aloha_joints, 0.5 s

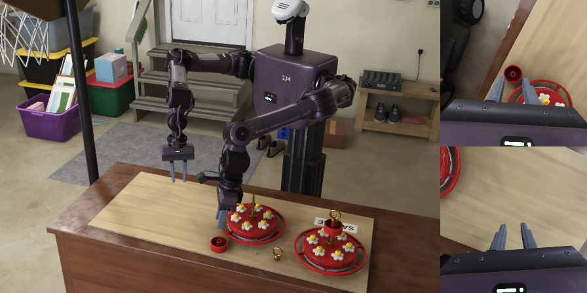R joints 102 24 -106 78 -69 12 96, 594 -82 106, 13 16 -98, 77 -64 0, 28. L joints 104 18 -121 48 -66 30 82, 686 195 115, 14 -14 -98, -69 -73 1, 34. Torso joints 829. Base. Camera 1530 945 954, -66 -59 -46, -67 74 1
[1.813, 0.317, -2.111, 0.845, -1.146, 0.517, 1.434, 0.31, 1.778, 0.418, -1.851, 1.366, -1.203, 0.203, 1.681, 0.25, 0.829, 0.000, 0.000, 0.000]

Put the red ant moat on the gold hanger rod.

[1.705, 0.315, -2.097, 0.818, -1.066, 0.454, 1.443, 0.31, 1.778, 0.418, -1.851, 1.366, -1.203, 0.204, 1.681, 0.25, 0.829, 0.000, 0.000, 0.000]
